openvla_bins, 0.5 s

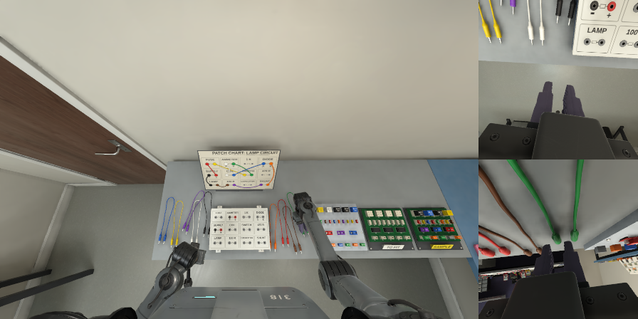R 362 393 900, 20 90 39, 96 -26 10, 19. L -191 437 725, -3 52 86, 99 13 -4, 19. Base. Head 0 69. Camera 1016, 0 -36 -93

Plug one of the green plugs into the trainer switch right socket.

129 137 138 122 129 126 51 128 128 128 128 128 128 52 128 128 128 128 128
